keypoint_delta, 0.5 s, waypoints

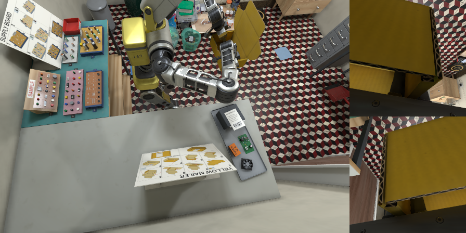R 387 795 596, 52 85 11, -22 0 98, 9. L 344 794 812, 52 84 12, -22 -1 97, 9. Base. Camera 935, 3 95 32, 100 -3 0

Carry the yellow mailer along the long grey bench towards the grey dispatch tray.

R500499499499500503501500495 L501499499499502495497502503 B500500542
